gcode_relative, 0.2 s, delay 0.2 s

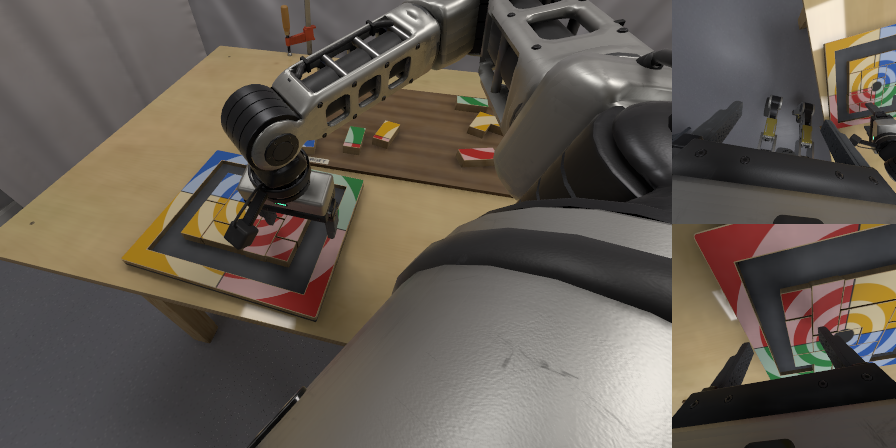R 334 -222 829, 12 -21 -97, 87 49 0, 91. L 388 112 1068, 0 0 -100, 0 -100 0, 110. Base. Head -46 52. Camera 93 -54 1191, 43 -45 -78, -72 -70 0

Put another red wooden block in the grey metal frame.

T1 G91 G1 X-13.1 Y-52.6 Z2.4 A1.4 B1.1 C2.7 S91.3
